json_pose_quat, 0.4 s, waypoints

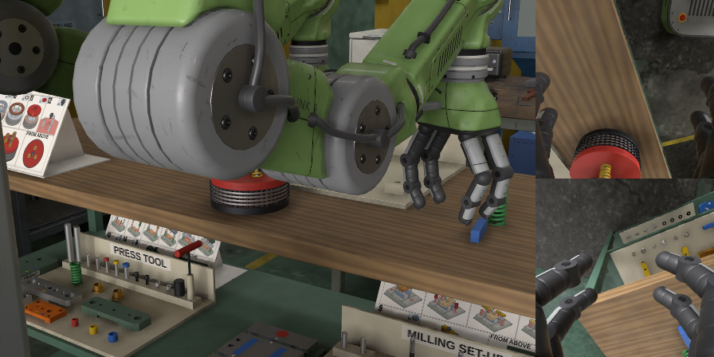R 448 -81 1046, 0 0 -100, 0 100 0, 55, tips 18 -35 147, 18 35 147, -18 35 147, -18 -35 147. L 463 219 1037, 0 0 -100, -100 -1 0, 126, tips 18 74 147, 18 -74 147, -18 -74 147, -18 74 147. Base. Camera -175 -593 1302, 54 79 -28, 82 -57 -2
{"right": {"position": [0.448, -0.081, 1.046], "rotation": [0.001, 0.000, -1.000, 0.000], "gripper": 0.055, "thumb": [0.018, -0.035, 0.147], "index": [0.018, 0.035, 0.147], "middle": [-0.018, 0.035, 0.147], "ring": [-0.018, -0.035, 0.147]}, "left": {"position": [0.463, 0.219, 1.037], "rotation": [0.001, 0.710, -0.704, 0.002], "gripper": 0.126, "thumb": [0.018, 0.074, 0.147], "index": [0.018, -0.074, 0.147], "middle": [-0.018, -0.074, 0.147], "ring": [-0.018, 0.074, 0.147]}, "base": [0.000, 0.000, 0.000]}

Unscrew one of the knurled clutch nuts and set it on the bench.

{"right": {"position": [0.448, -0.082, 1.046], "rotation": [0.001, 0.000, -1.000, -0.001], "thumb": [0.018, -0.036, 0.147], "index": [0.018, 0.036, 0.147], "middle": [-0.018, 0.036, 0.147], "ring": [-0.018, -0.036, 0.147]}, "left": {"position": [0.463, 0.218, 1.038], "rotation": [0.000, 0.710, -0.704, 0.001]}, "base": [0.001, 0.042, 0.049]}
